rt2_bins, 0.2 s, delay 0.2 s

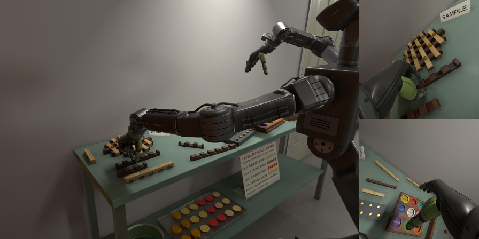R 463 -103 329, 1 0 -100, 100 0 1, 96, tips 15 -12 123, 21 106 124, 4 106 125, -13 107 122, -28 104 102. L 514 593 26, 0 1 -100, -100 -2 0, 16, tips 15 -25 124, 15 -69 125, 6 -44 74, -10 -40 66, -21 -39 59. Base. Camera -297 968 484, 76 -57 -32, -60 -80 0

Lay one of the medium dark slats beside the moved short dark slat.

0 128 128 128 128 128 128 0 128 128 128 128 128 128 128 128 128 128 128 128 128 128 128 128 128 128 128 128 128 236 128 127 127 128 129 127 128 128 128 128 128 127 128 128 127 128 128 128
